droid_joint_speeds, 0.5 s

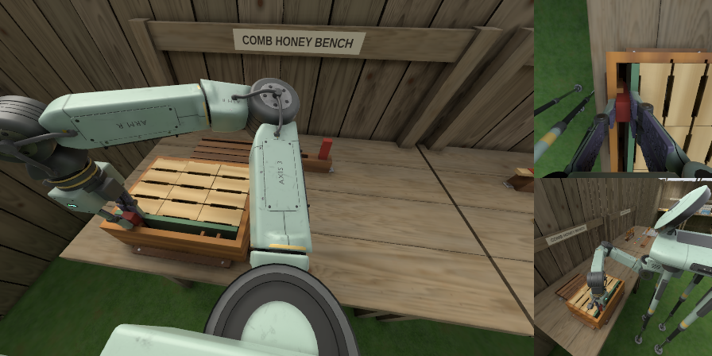R joints -3 109 -75 116 -66 95 33, 396 370 135, 1 0 -100, 100 0 1, 19. Torso joints 612. Base. Head 8 49. Camera 233 11 519, 65 9 -75, 14 -99 0

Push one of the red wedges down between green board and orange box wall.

[-0.01, 0.00, -0.01, -0.01, 0.00, 0.01, 0.00, 0.71, 0.000, 0.000, 0.000, 0.000, 0.00, 0.00]
